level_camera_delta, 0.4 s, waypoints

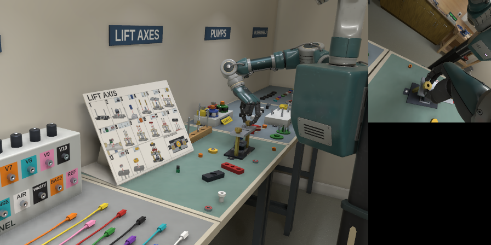R 280 382 1429, 0 100 -1, 75 -1 -66, 18, tips 14 30 124, 24 63 125, 6 64 125, -10 43 56, -22 42 51. Base. Camera 504, 1 27 96, 100 -5 0

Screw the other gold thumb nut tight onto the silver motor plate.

R501500501500607499485t504513496i499496498m500494497r500500500l500500500
